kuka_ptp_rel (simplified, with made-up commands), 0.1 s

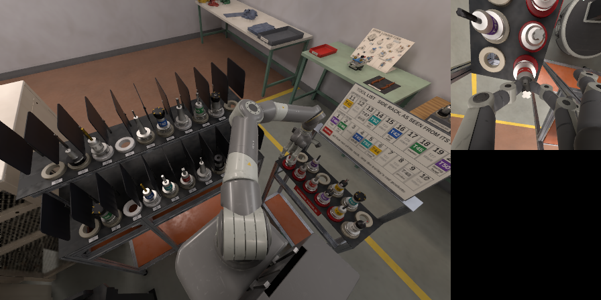R joints 39 84 -67 76 -79 -83 3, 233 -633 986, 0 1 -100, 1 100 1, 9, tips 0 -17 175, 30 95 176, 0 15 178, -30 94 177. Torso joints 980. Base. Head -40 52. Camera -2 106 1842, 47 -40 -79, -64 -77 0

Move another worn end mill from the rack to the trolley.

PTP_REL {A1 0.30, A2 0.63, A3 0.31, A4 -0.52, A5 0.18, A6 0.47, A7 -0.10}
GRIP(0.0)
